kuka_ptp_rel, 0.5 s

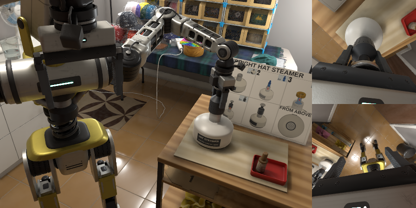R joints 143 -2 -110 53 144 -107 54, 403 24 494, 0 0 -100, 0 -100 0, 110. L joints 65 134 -77 113 104 -79 58, 136 569 199, 0 0 -100, 98 -19 0, 61. Torso joints 480. Base. Camera 824 -39 735, -76 37 -54, 42 91 3

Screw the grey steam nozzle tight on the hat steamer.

L: PTP_REL {A1 5.24, A2 -0.80, A3 -1.38, A4 0.00, A5 -2.51, A6 -3.47, A7 -57.55}
L: GRIP(51.2)
